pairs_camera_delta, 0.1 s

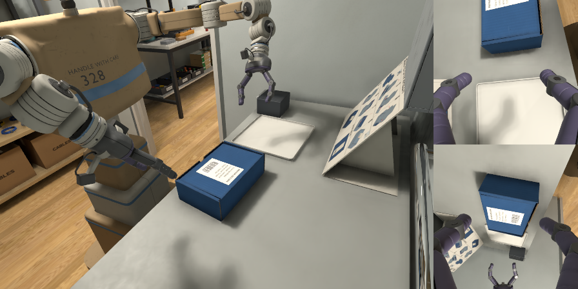R -133 54 545, 53 49 70, -76 -9 64, 84, tips 0 -51 146, 0 50 146. L 121 -144 823, -12 99 -6, -75 -5 66, 84, tips 0 50 146, 0 -50 147. Base. Camera 525, -8 -83 -54

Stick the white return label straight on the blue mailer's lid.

done
